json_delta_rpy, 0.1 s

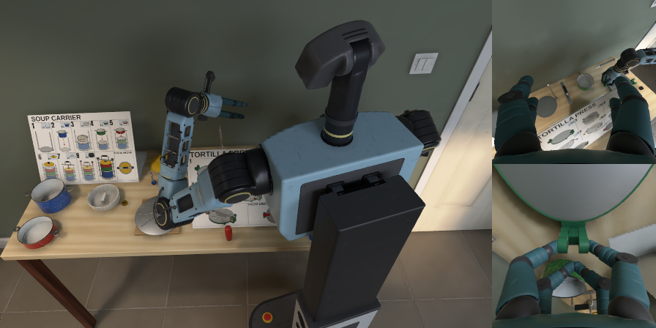R 455 -158 68, 14 16 -98, -78 63 0, 31, tips 19 -24 130, 19 23 130, -19 5 130, -19 -5 130. L 438 170 453, 58 -58 -57, -71 -70 0, 112, tips 19 66 131, 19 -66 131, -19 -66 131, -19 66 131. Base. Camera -436 334 1080, 68 -18 -71, -29 -96 -4

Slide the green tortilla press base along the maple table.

{"right": {"position": {"x": -11.1, "y": -0.2, "z": 0.0}, "rotation": {"roll": -0.1, "pitch": 0.0, "yaw": 3.2}, "grip": 0.14}}
